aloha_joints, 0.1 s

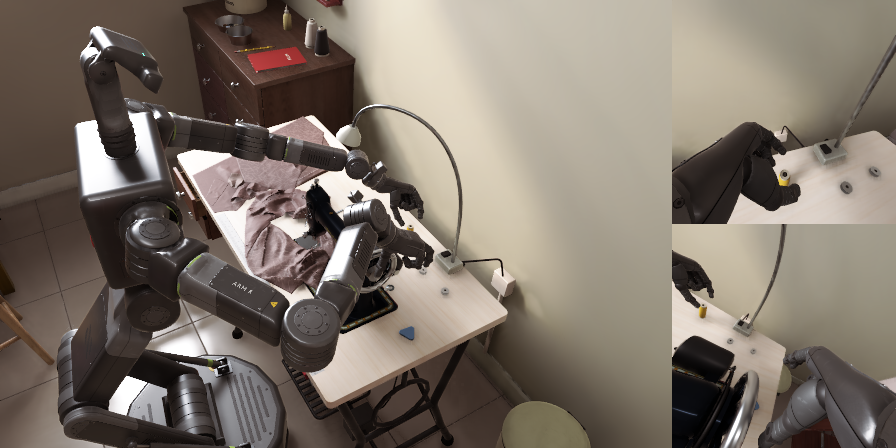R joints 78 52 -80 106 -128 71 -122, 531 -224 986, 0 0 -100, 100 0 0, 96, tips 15 -12 123, 24 105 124, 6 106 125, -10 40 67, -22 38 60. L joints 62 12 -67 37 77 -26 34, 703 55 848, 9 -63 -77, -99 -15 0, 30, tips 15 -16 125, 15 -78 126, 6 -44 75, -10 -41 66, -22 -40 60. Torso joints 338. Base. Camera 63 -1044 1967, 26 69 -67, 94 -35 0
[1.081, 0.209, -1.176, 0.648, 1.341, -0.451, 0.592, 0.31, 0.015, -0.016, 0.125, 0.015, -0.078, 0.126, 0.006, -0.044, 0.075, -0.010, -0.041, 0.066, -0.022, -0.040, 0.060, 1.360, 0.904, -1.391, 1.849, -2.239, 1.238, -2.131, 1.00, 0.015, -0.012, 0.123, 0.024, 0.105, 0.124, 0.006, 0.106, 0.125, -0.010, 0.040, 0.067, -0.022, 0.038, 0.060, 0.338, 0.000, 0.000, 0.000]

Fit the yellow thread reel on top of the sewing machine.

[1.082, 0.201, -1.170, 0.631, 1.349, -0.445, 0.576, 0.31, 0.014, -0.016, 0.124, 0.015, -0.078, 0.126, 0.006, -0.044, 0.075, -0.010, -0.041, 0.066, -0.021, -0.040, 0.060, 1.360, 0.904, -1.391, 1.849, -2.238, 1.237, -2.131, 1.00, 0.015, -0.012, 0.123, 0.024, 0.105, 0.124, 0.006, 0.106, 0.125, -0.011, 0.040, 0.067, -0.021, 0.038, 0.060, 0.338, 0.000, 0.000, 0.000]
